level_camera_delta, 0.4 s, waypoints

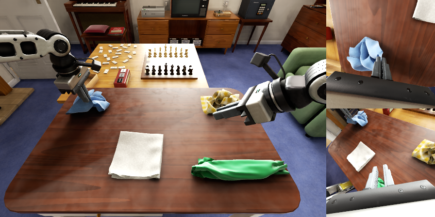R 156 298 273, -57 74 34, 62 13 77, 15. L -286 369 413, 2 100 7, -11 7 -99, 2. Base. Head 0 46. Camera 1277, 0 72 70, 100 0 0

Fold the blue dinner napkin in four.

R500500500 L509422502515475496502 B500500500
